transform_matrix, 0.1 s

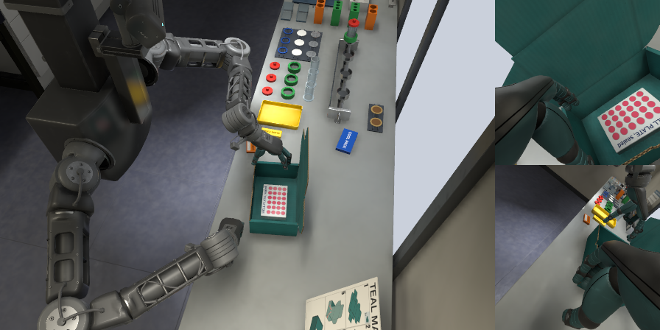R 399 -212 125, 0 -1 -100, -1 100 -1, 42, tips 15 19 124, 21 75 126, 4 76 125, -13 76 122. L 470 93 127, 1 -1 -100, -100 -8 0, 94, tips 15 8 124, 24 -101 125, 6 -102 125, -10 -40 66. Base. Camera 576 -661 1178, -14 57 -81, 98 21 -2
right matrix: -1.000 -0.010 -0.003 0.399 -0.010 1.000 -0.006 -0.212 0.003 -0.006 -1.000 0.125; gripper: 0.042; thumb: 0.015 0.019 0.124; index: 0.021 0.075 0.126; middle: 0.004 0.076 0.125; ring: -0.013 0.076 0.122
left matrix: 0.078 -0.997 0.005 0.470 -0.997 -0.078 -0.010 0.093 0.011 -0.004 -1.000 0.127; gripper: 0.094; thumb: 0.015 0.008 0.124; index: 0.024 -0.101 0.125; middle: 0.006 -0.102 0.125; ring: -0.010 -0.040 0.066
base: 0.000 0.000 0.000

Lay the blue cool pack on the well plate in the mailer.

right matrix: -1.000 -0.010 -0.003 0.399 -0.010 1.000 -0.008 -0.212 0.003 -0.008 -1.000 0.125; thumb: 0.015 0.018 0.125; index: 0.021 0.075 0.125; ring: -0.013 0.077 0.122
left matrix: 0.043 -0.999 0.006 0.465 -0.999 -0.043 -0.011 0.153 0.011 -0.006 -1.000 0.126; index: 0.024 -0.102 0.125; middle: 0.006 -0.102 0.126; ring: -0.010 -0.041 0.065
